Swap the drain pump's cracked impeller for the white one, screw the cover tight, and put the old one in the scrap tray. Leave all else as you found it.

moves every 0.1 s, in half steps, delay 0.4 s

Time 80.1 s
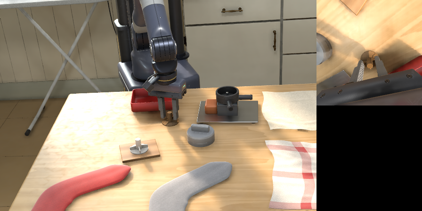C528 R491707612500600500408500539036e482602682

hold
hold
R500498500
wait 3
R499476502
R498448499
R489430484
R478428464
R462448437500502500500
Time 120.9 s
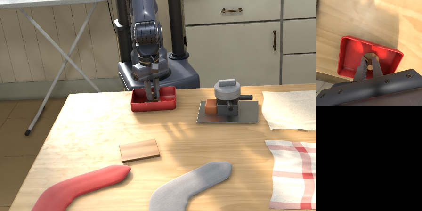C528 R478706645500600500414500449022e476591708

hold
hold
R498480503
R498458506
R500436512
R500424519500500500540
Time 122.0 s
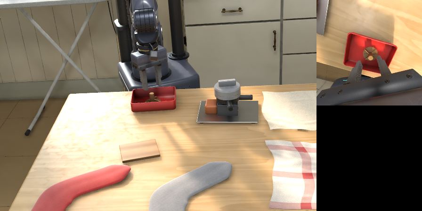C528 R478693647500600500414500449042e475588718

R498470529503500499532
R499486513
R500496504500500500500
hold
hold
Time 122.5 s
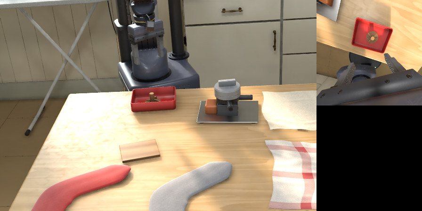C528 R477676661500600499414500449087e474588740

hold
hold
R499500497
hold
hold
hold
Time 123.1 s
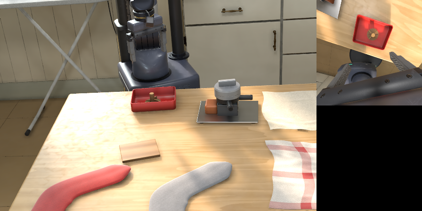C528 R477674663500600500414500449110e474588743

hold
hold
hold
hold
hold
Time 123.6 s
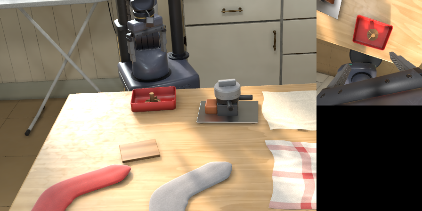C528 R477674662500600500414500449110e474588742

hold
hold
hold
hold
hold
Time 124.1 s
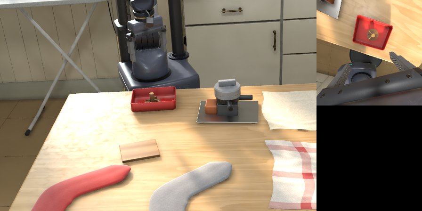C528 R477674662500600500414500449110e474588742

done
